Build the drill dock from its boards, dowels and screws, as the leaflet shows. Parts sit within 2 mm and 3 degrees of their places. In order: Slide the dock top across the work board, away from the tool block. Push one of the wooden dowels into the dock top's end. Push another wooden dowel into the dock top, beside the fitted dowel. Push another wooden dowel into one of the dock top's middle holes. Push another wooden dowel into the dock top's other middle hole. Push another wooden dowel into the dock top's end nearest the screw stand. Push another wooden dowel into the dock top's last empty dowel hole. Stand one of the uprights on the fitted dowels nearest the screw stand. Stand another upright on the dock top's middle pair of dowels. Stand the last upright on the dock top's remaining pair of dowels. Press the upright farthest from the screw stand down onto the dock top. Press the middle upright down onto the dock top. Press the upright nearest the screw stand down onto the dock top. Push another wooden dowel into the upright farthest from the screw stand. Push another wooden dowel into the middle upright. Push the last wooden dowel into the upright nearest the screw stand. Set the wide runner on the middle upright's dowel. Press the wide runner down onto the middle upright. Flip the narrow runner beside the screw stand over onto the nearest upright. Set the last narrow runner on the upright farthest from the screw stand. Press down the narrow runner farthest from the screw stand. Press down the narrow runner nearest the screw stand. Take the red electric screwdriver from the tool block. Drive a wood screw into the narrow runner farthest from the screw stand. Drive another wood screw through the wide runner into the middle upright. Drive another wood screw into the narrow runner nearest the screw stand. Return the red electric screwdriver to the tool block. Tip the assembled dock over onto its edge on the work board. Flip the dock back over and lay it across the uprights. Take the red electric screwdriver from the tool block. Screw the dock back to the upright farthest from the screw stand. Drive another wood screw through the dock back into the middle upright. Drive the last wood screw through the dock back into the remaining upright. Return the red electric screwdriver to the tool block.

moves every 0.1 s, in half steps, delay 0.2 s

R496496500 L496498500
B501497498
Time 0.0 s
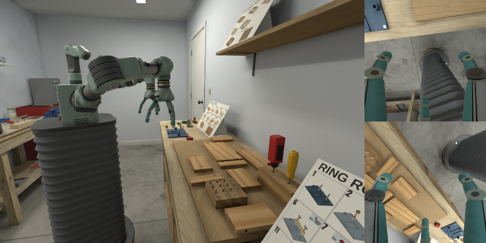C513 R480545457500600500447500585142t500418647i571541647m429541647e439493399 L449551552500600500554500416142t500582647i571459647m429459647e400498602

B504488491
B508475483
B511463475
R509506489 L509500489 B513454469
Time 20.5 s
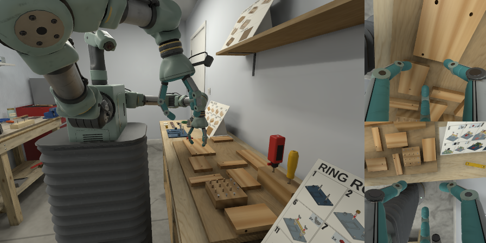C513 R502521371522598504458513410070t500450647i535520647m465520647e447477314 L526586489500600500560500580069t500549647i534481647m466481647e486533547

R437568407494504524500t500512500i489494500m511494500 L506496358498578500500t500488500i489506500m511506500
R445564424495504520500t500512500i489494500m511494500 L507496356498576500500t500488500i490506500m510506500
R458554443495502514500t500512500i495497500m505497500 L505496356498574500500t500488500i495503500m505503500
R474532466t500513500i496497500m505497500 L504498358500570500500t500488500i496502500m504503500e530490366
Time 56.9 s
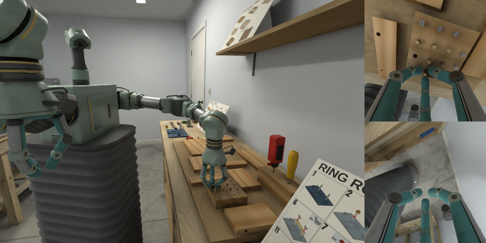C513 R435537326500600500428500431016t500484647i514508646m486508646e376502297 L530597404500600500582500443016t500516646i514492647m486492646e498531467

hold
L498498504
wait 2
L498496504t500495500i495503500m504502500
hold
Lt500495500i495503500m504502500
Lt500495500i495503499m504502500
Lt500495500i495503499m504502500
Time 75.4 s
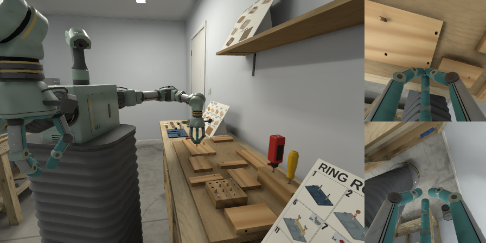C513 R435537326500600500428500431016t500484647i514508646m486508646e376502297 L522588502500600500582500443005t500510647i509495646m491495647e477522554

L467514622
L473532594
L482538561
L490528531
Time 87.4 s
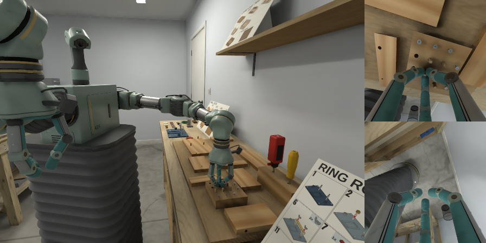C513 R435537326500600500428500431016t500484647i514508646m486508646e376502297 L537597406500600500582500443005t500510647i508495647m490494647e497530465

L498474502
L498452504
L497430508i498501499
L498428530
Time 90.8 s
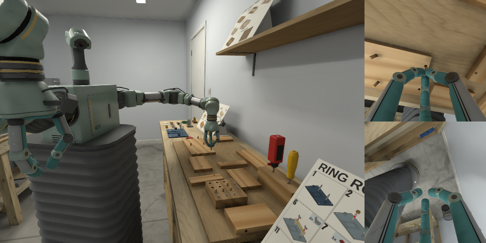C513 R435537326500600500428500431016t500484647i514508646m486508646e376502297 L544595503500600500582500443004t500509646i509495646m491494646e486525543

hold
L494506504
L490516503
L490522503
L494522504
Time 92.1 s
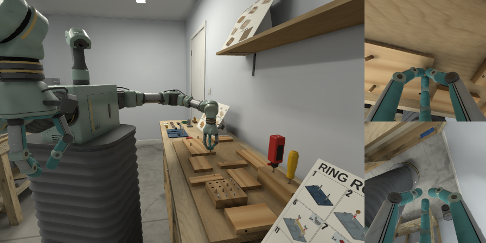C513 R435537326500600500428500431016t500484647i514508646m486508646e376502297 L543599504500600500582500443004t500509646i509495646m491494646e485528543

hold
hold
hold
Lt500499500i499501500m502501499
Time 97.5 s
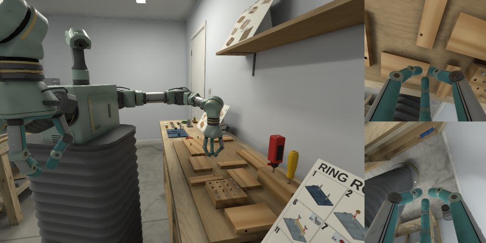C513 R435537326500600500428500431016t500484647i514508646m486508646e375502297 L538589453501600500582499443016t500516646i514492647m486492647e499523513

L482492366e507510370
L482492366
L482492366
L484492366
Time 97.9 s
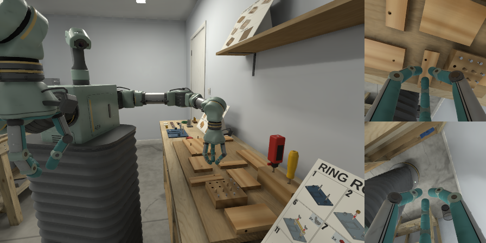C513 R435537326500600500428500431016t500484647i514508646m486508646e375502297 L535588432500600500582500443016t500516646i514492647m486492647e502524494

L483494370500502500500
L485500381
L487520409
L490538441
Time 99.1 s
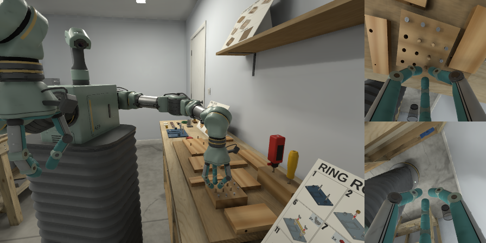C513 R435537326500600500428500431016t500484647i514508646m486508646e376502297 L531593397500600500582500443016t500516646i514492647m486492647e495527458

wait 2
L498508506
L498518506498498500500
L498524506
L498524506
L498516504500500500500
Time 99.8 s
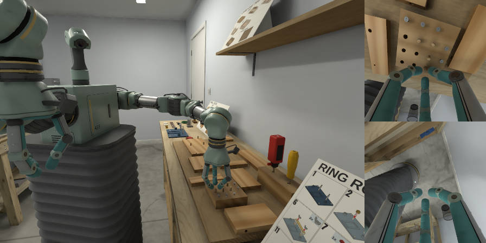C513 R435537326500600500428500431016t500484647i514508646m486508646e376502297 L531594397500600500582500443016t500516646i514492647m486492647e495528458

hold
hold
hold
Lt500496500i495502499m504502500
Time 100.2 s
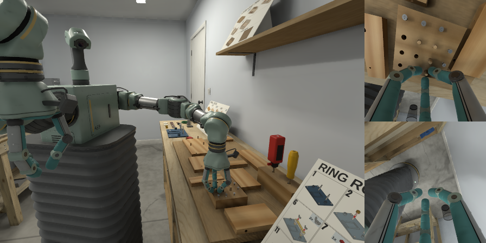C513 R435537326500600500428500431016t500484647i514508646m486508646e376502297 L531597397500600500582500443016t500516646i514492647m486492647e495530458

Lm504503500
Lt500495500i495502500m504503500
Lt500495500i496502500m505503500
Li496503500m505503500
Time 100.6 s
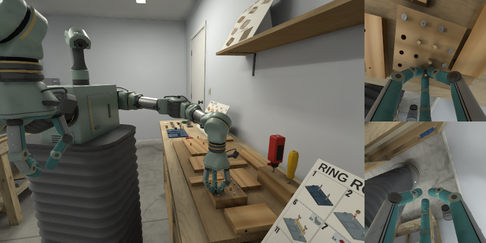C513 R435537326500600500428500431016t500484647i514508646m486508646e376502297 L531597397500600500582500443009t500512646i510494646m489494647e495530458

Lt500499500i498501499m502501499
L498494504t500498498i497502497m503502497
L498484504
L498466504i497501499
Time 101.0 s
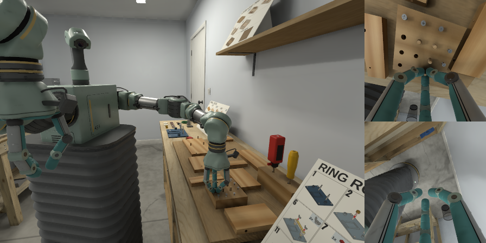C513 R435537326500600500428500431016t500484647i514508646m486508646e376502297 L531597397500600500582500443005t500511647i509495647m491495648e495530458

L498444504t500498499i498501499
L495430512
L493436540
L489452573
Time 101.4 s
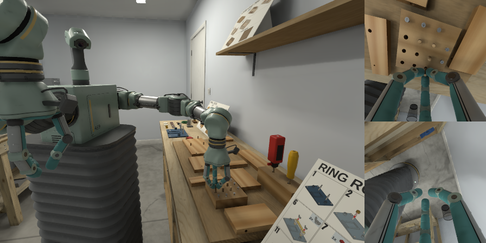C513 R435537326500600500428500431016t500484647i514508646m486508646e376502297 L531592397500600500582500443005t500510646i509495646m491495646e495528459

L486474607
L485490627e526502632
L484500637
L482504639
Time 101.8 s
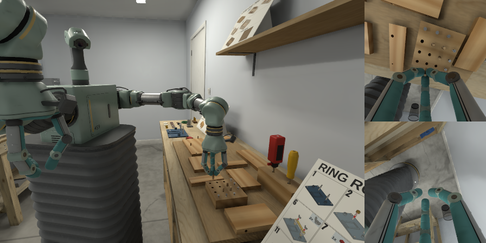C513 R435537326500600500428500431016t500484647i514508646m486508646e376502297 L530585408501600500582499443005t500510646i509495646m491495646e499522470

L482504639
L482506639
L482506641
L482506641
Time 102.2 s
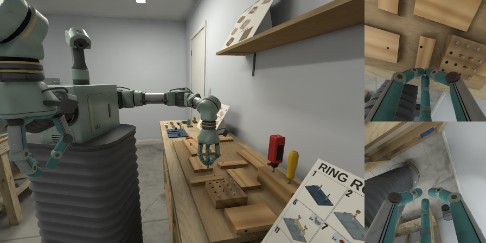C513 R435537326500600500428500431016t500484647i514508646m486508646e376502297 L528586430501600499582499443005t500510646i509495646m491495646e502523493

L482504641
L482504641
L482504641
L482504641
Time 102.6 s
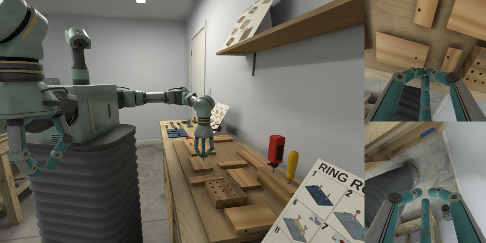C513 R435537326500600500428500431016t500484647i514508646m486508646e376502297 L526587452501600499582499443005t500510646i509495646m491495646e499523515

L484504641
L484504639
L484506639
L482508633
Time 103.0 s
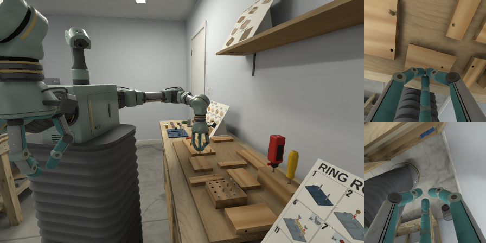C513 R435537326500600500428500431016t500484647i514508646m486508646e376502297 L524588475500600499582499443005t500510646i509495646m491495646e491523535

L486524609
L488536577502500500500
L493534542
L497520520
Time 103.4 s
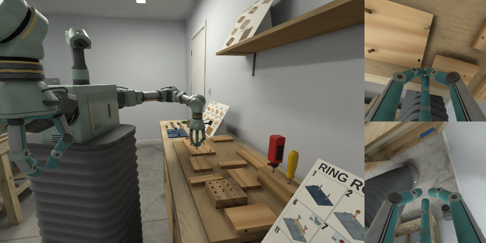C513 R435537326500600500428500431016t500484647i514508646m486508646e376502297 L522590495500600499582499443005t500510646i509495646m491495646e480523550

hold
hold
hold
hold
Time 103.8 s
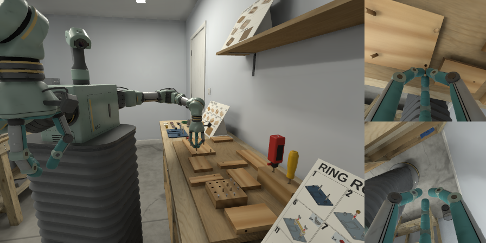C513 R435537326500600500428500431016t500484647i514508646m486508646e376502297 L522594499500600500582500443005t500510646i509495646m491495646e478525553

L496508500
L496520498
L496528498
L496526500
L498518500
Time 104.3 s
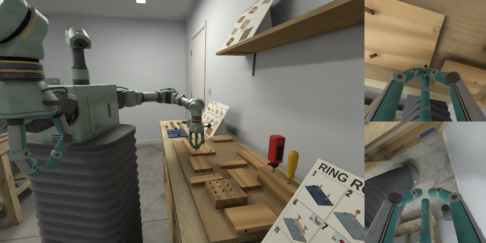C513 R435537326500600500428500431016t500484647i514508646m486508646e376502297 L521596498500600500582500443005t500510646i509495646m491495646e478526553

L498510500
L498506498i498502499m502501499
L500504494
hold
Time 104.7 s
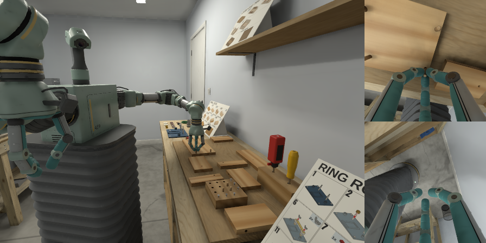C513 R435537326500600500428500431016t500484647i514508646m486508646e376502297 L521599498500600500582500443005t500510646i509495646m491495646e478528553

L500500496
hold
hold
hold
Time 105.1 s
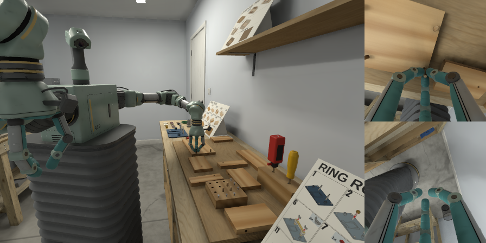C513 R435537326500600500428500431016t500484647i514508646m486508646e376502297 L522599497500600500582500443005t500510646i510495647m491495646e479528552

hold
L498498506
L495496510
L495484510
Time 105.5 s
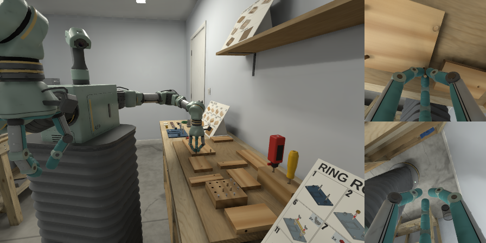C513 R435537326500600500428500431016t500484647i514508646m486508646e376502297 L522599497500600500582500443005t500510646i510495647m491495646e479528552

L496472506i496502498m501501500
hold
L498488500
hold
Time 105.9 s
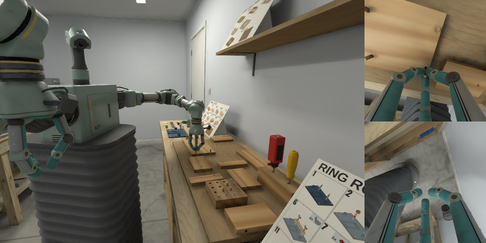C513 R435537326500600500428500431016t500484647i514508646m486508646e376502297 L521597498500600500582500443005t500510646i509495647m491495647e478527553

hold
hold
hold
L498498502
L498500502
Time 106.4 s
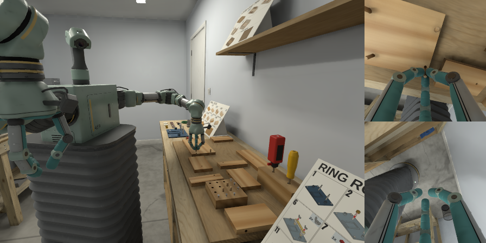C513 R435537326500600500428500431016t500484647i514508646m486508646e376502297 L521597498500600500582500443005t500510646i509495646m491495647e478527553

L498506502
L500512500
L500516500
L500516500
L498514500
L498510500
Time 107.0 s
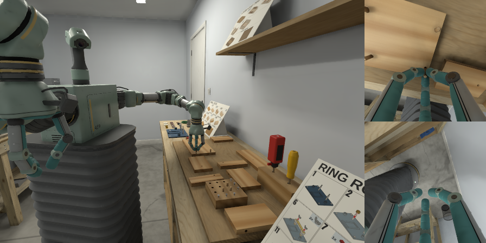C513 R435537326500600500428500431016t500484647i514508646m486508646e376502297 L522598498500600500582500443005t500510646i509495646m491495647e478527552

L500504496
L500500494
L500500494
L500498496
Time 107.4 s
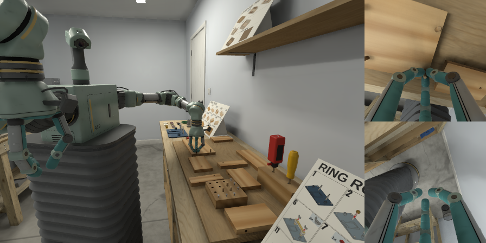C513 R435537326500600500428500431016t500484647i514508646m486508646e376502297 L522600498500600500583500443005t500510646i509495646m490495647e479529552

hold
Li497502499m503501499
hold
hold
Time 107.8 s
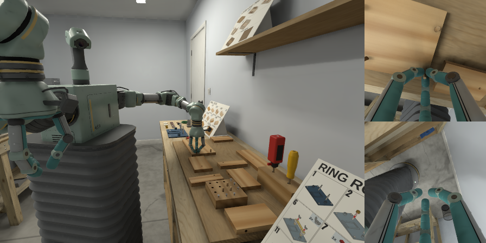C513 R435537326500600500428500431016t500484647i514508646m486508646e376502297 L522601497500600500582500443005t500510646i509495646m490495647e479529551

Lm503501498
L498498500
Li496501498
hold
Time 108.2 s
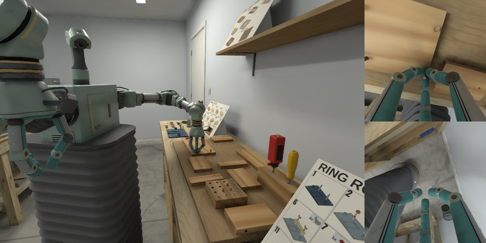C513 R435537326500600500428500431016t500484647i514508646m486508646e376502297 L522601497500600500582500443005t500510646i510495647m491495647e479529551

L500498500
hold
hold
L498498500
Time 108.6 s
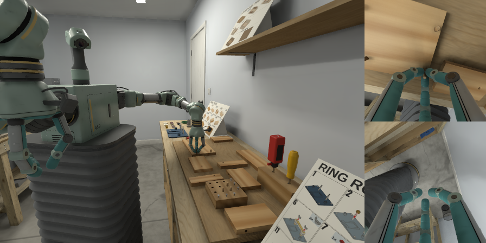C513 R435537326500600500428500431016t500484647i514508646m486508646e376502297 L522601497500600500582500443005t500510646i509494647m491494646e479529551

Li497503498
hold
Lt500499500m502501500
Li498500500m501500500
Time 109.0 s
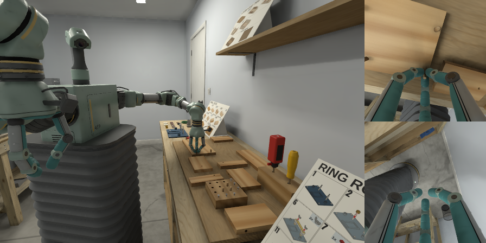C513 R435537326500600500428500431016t500484647i514508646m486508646e376502297 L522601497500600500582500443005t500510646i509494647m491494646e479529551

Lt500501500i500499500m500500499
Lt500502499i501498500m499499499
Lt500503500i503498500m497498500
Lt500503500
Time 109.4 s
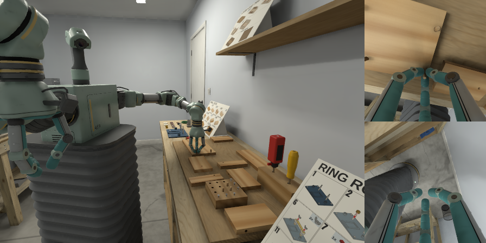C513 R435537326500600500428500431016t500484647i514508646m486508646e376502297 L522601497500600500582500443006t500510646i510494647m491494647e479529551

Lm498499500
Lt500502500m499500500
Li501500500m499500500
L498488502
L498476504
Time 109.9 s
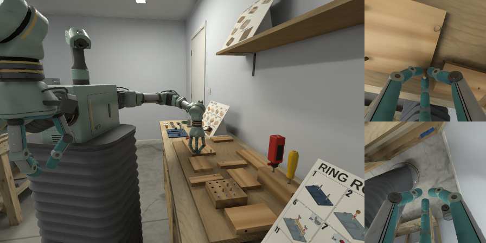C513 R435537326500600500428500431016t500484647i514508646m486508646e376502297 L522601497500600500582500443013t500514646i512492647m488492646e479529551

L498466504
L496462504
L496470504
hold
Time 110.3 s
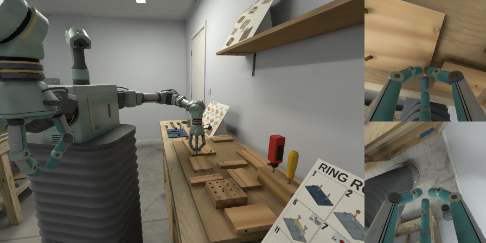C513 R435537326500600500428500431016t500484647i514508646m486508646e376502297 L522597497500600500582500443014t500515646i513492647m487492647e479527552

L498490502
Lt500501500
hold
hold
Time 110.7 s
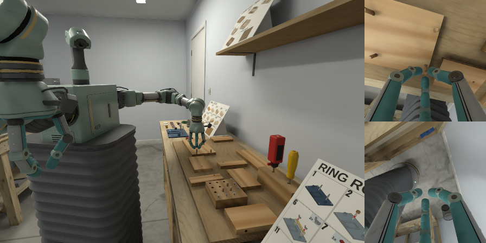C513 R435537326500600500428500431016t500484647i514508646m486508646e376502297 L522595497500600500582500443014t500515646i513492647m487492647e479526552

Lt500496500i495503499m504503500
hold
Li495503500m504503500
Lt500496500i496503500m505503500
Lt500496501i496503500m505502500
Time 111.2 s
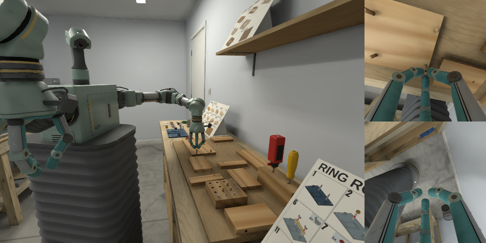C513 R435537326500600500428500431016t500484647i514508646m486508646e376502297 L522594497500600500582500443007t500512646i509494646m490494647e479526552

Lt500496501i496503500m505503500
L498500502t500495500
L498508500498500500500t500495497i493504496m507504496
L500516500t500494497i492504496m508504496
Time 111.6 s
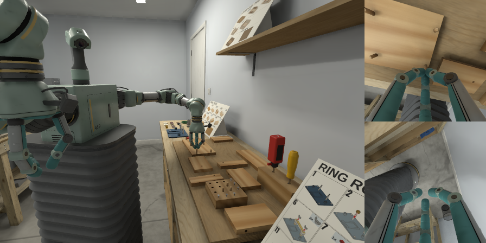C513 R435537326500600500428500431016t500484647i514508646m486508646e376502297 L522595497500600500582500443000t500509648i507496648m493496648e479526552

L500522500
L500526502
L500528502t500493497i491506495m510506495
L498530502m510507494
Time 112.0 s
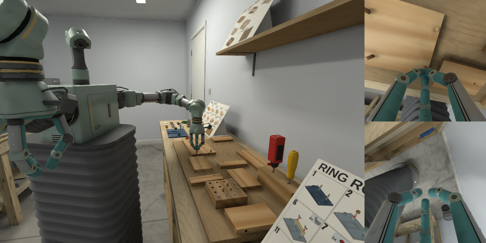C513 R435537326500600500428500431016t500484647i514508646m486508646e376502297 L522597497500600500582500443000t500508647i505496647m495496648e479527552

L500526502
Lm509506495
L500520502
hold
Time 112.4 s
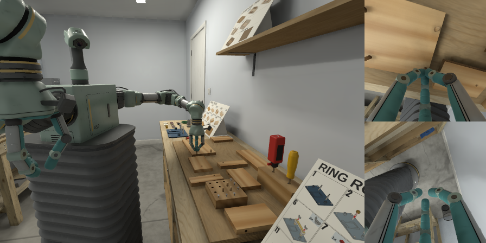C513 R435537326500600500428500431016t500484647i514508646m486508646e376502297 L522599497501600499583499444000t500506647i505497647m495497647e479528552

hold
L498508502
L498498500t500494497
L498486500
L498474500
L498458502
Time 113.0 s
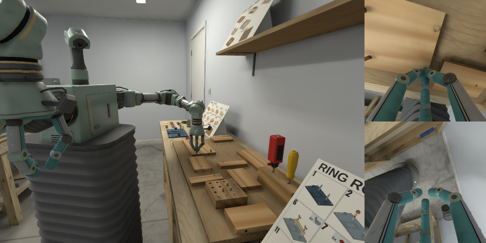C513 R435537326500600500428500431016t500484647i514508646m486508646e376502297 L522598497500600500583500443000t500506647i505497647m495497648e479528552

L496448502498500498500i490505494
L496456502t500492496i489506493m511506493
Lt500491495i488507492m512507492
Lt500490495i487508492m513507492
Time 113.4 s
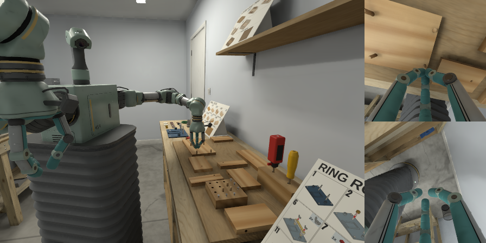C513 R435537326500600500428500431016t500484647i514508646m486508646e376502297 L522593497500600499582499443000t500507647i506497648m494497648e479526552

Lt500489494i485509490m515508490
Lt500491495i488507492m512507492
Lt500496498i494504496m506504496
B501501504
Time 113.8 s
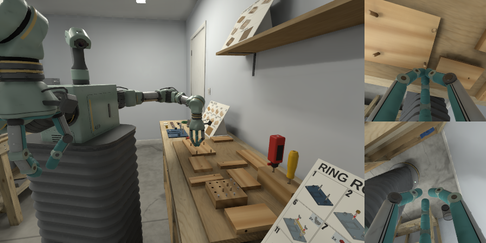C513 R435537326500600500428500431016t500484647i514508646m486508646e376502297 L522591497501600499582499443000t500507647i506497648m494497648e478524553

Li494504496m506504496 B505504516
Lm506504496 B511509534
Li494504496 B516513551
B519517563
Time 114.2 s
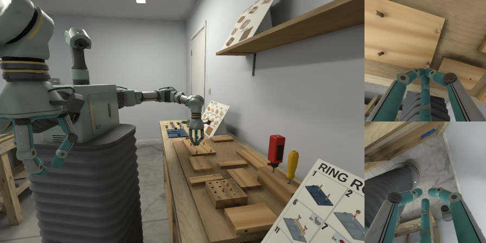C513 R439537327500600500430500429016t500484647i514508646m486508646e379502297 L521590501501600499584499446000t500508647i506497648m494497648e477524554

B521519569
B521519569
Lm505504496 B519517563
Li495504496 B516514553
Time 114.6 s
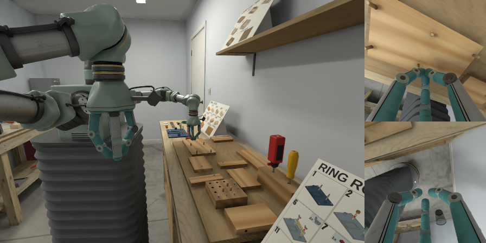C513 R468537344500600500444500417016t500484647i514508646m486508646e411501303 L518591530500600499592499462000t500508647i506497647m494497648e465524572

Lt500496498i495504497 B511509537
Li495504497 B505504519
hold
hold
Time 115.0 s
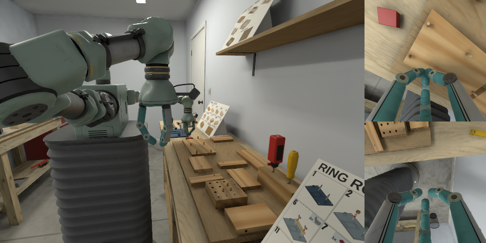C513 R487537361500600499456499410016t500484647i514508646m486508646e439502312 L511591551501600499597499474000t500508647i506497647m494497647e451524587

hold
hold
hold
hold
